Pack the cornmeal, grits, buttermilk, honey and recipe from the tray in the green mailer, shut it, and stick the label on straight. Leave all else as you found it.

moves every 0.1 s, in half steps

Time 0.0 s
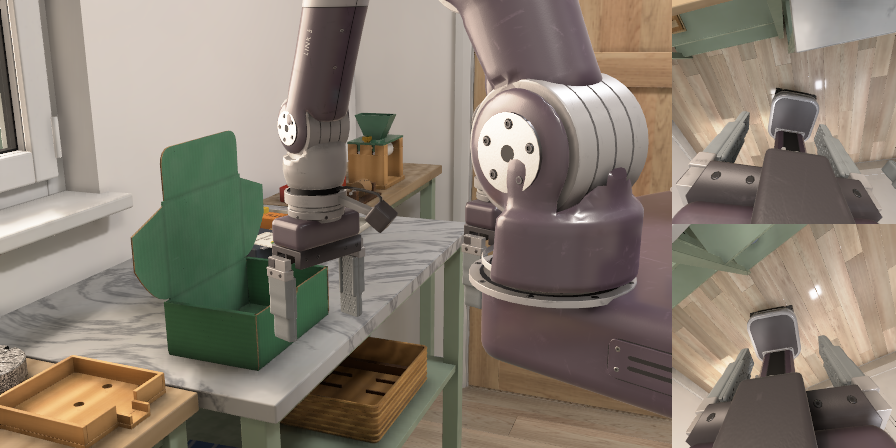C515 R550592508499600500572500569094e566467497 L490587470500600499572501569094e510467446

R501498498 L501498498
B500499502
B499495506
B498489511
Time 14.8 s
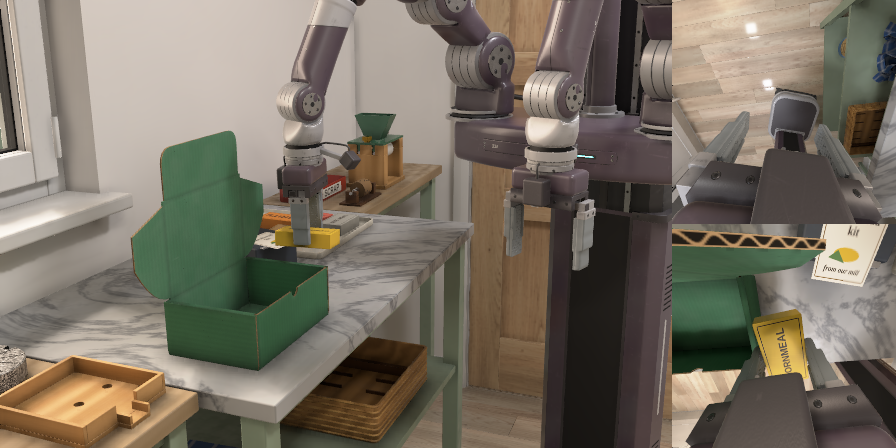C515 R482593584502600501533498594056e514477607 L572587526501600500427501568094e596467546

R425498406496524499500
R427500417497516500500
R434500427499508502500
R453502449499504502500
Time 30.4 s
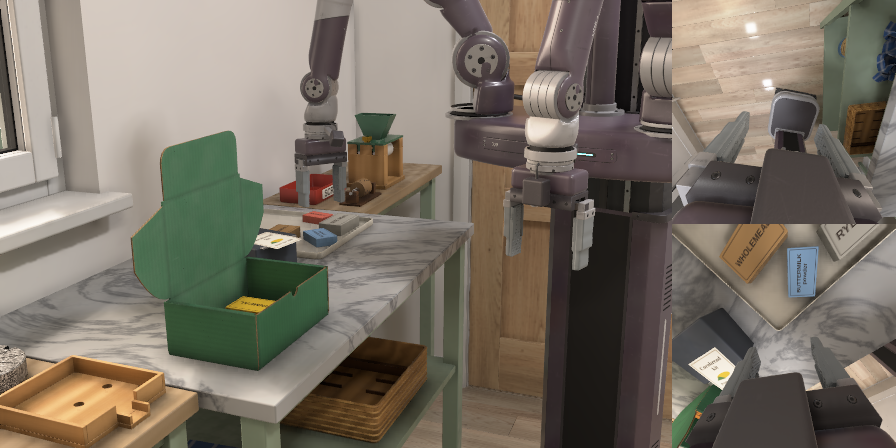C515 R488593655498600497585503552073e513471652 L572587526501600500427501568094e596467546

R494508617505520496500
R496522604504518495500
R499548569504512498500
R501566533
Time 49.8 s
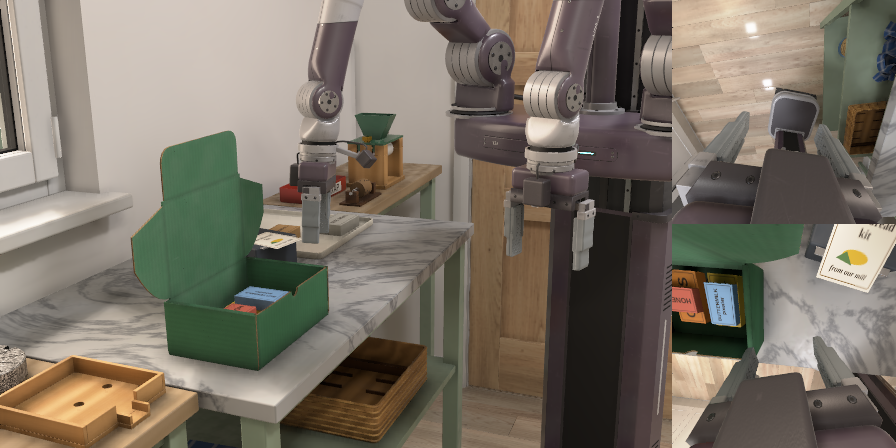C515 R488593591494600493516508598080e515472610 L572587526501600500427501568094e596467547

R511500624505474496500
R486500621504474498500
R464500617503474500500
R449500614503474500500
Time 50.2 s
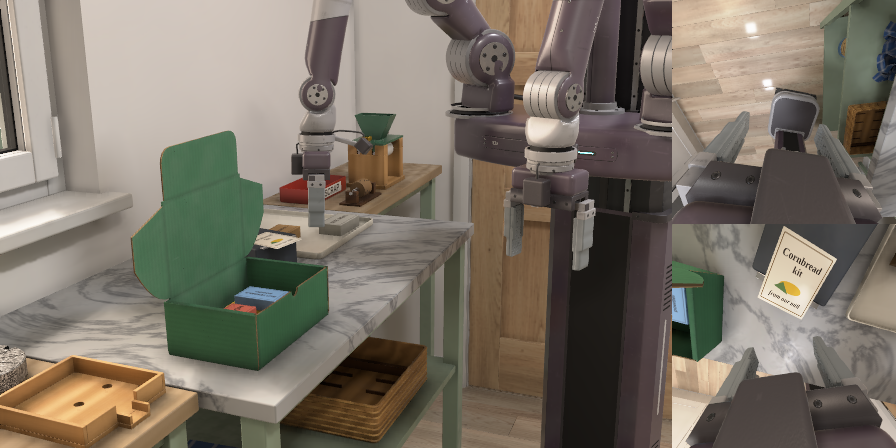C515 R485593617496600494496506600080e510470627 L572587526501600500427501568094e596467547

R440500610504474498500
R434500608504476498500
R432500606504476501500
R432500606504474501500
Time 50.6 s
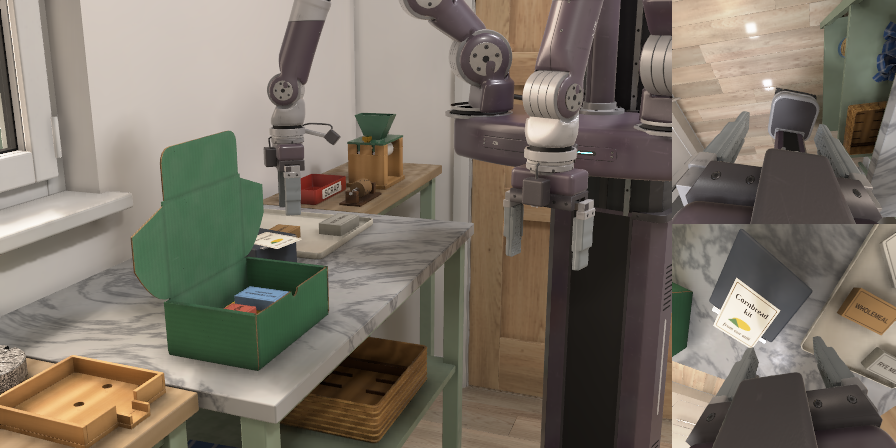C515 R471593640498600495478504597080e504474643 L572587526501600500427501568094e596467547

R432498606504474501500
R432498606504476501500
R432498606504474501500
R432498606504474501500
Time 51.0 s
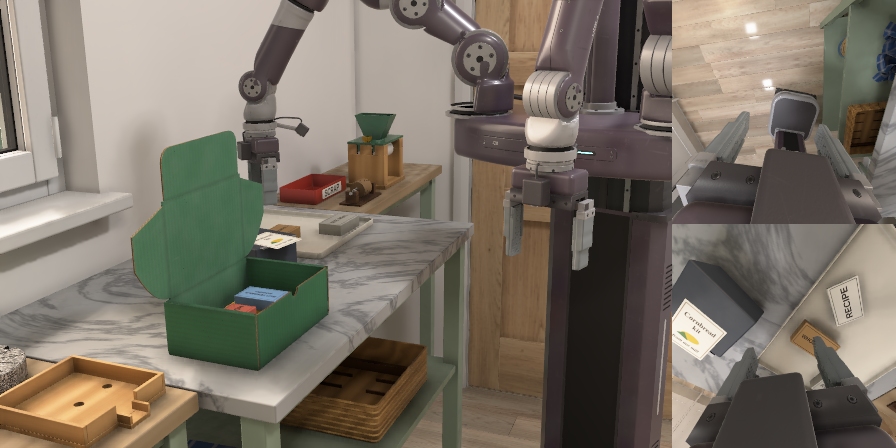C515 R456593663500600497460503591080e500482656 L572587526501600500427501568094e596467547

R432500606504476501500
R433506605504474501500
R442518594503476502500
R462544562503484502500
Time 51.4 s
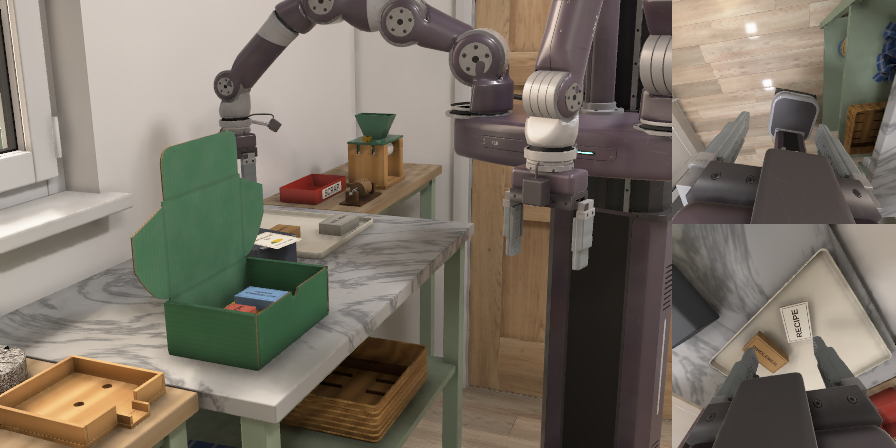C515 R442595684501600499444501583080e495496667 L572587526501600500427501568094e596467547

R483568530
R495562511
R500542503
R502520501
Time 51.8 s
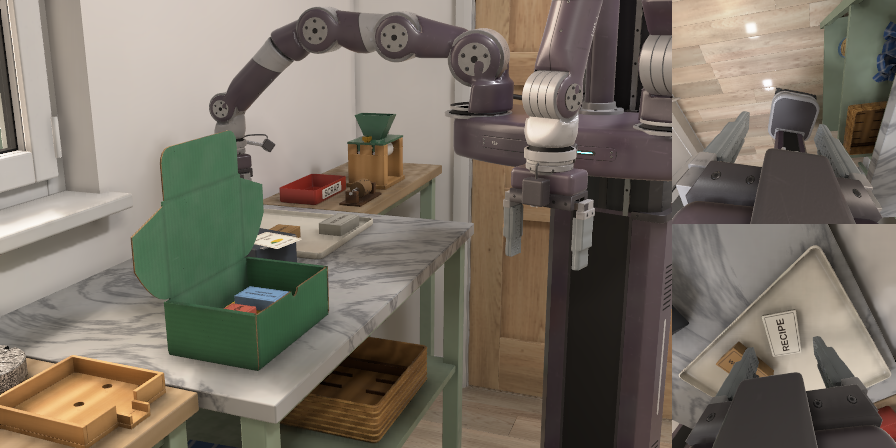C515 R440607688500600500441500581080e493508669 L572587526501600500427501568094e596467546

hold
hold
hold
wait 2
R504496498
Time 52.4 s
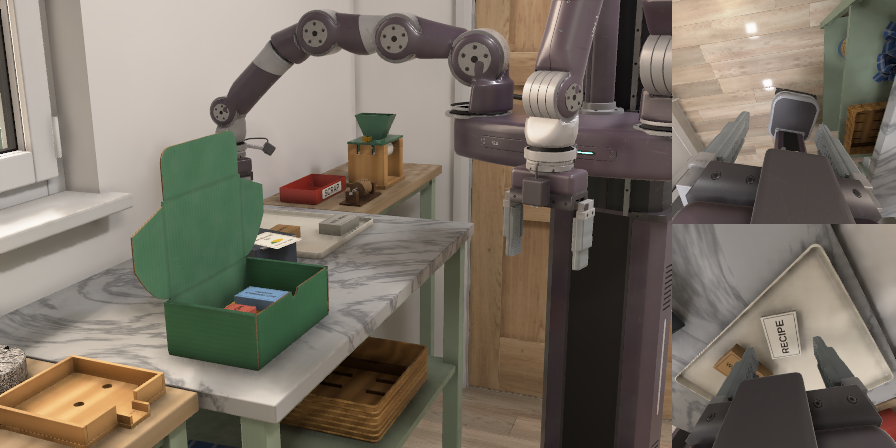C515 R440608688500600500441500581080e493509669 L572587526501600500427501568094e596467546

hold
hold
hold
R504514501500500500492
R507534500
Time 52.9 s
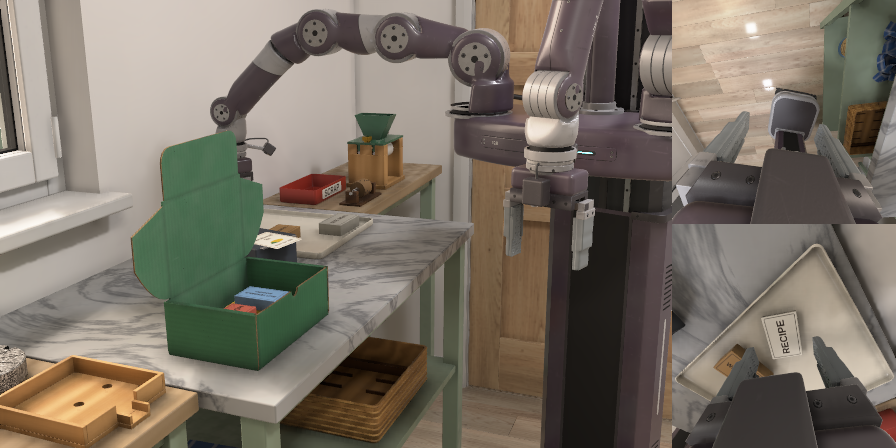C515 R440609688500600500441500581072e493510669 L572587526501600500427501568094e596467546

R507544500
R504544501
R504534501
R503522500
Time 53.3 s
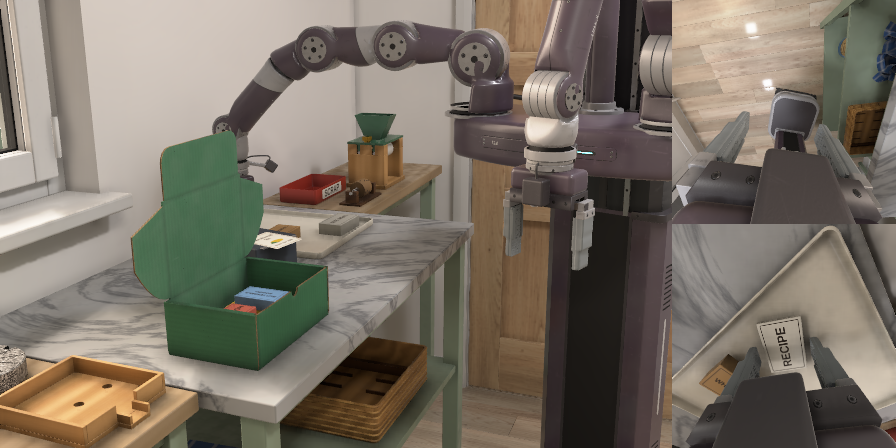C515 R441618688500600500441500581072e492518670 L572587526501600500427501568094e596467546

R503508500
hold
hold
R503498500500500500484
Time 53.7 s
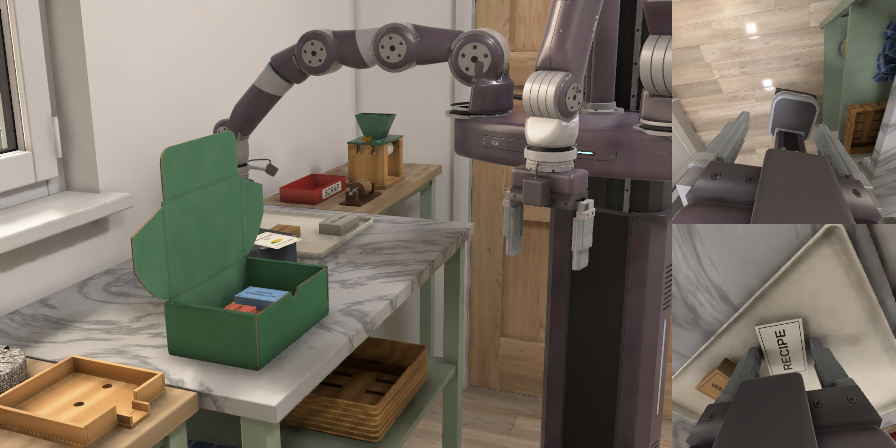C515 R441620688500600500441500581072e492519670 L572587526501600500427501568094e596467546

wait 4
R503498500500500500497
hold
hold
R502470501
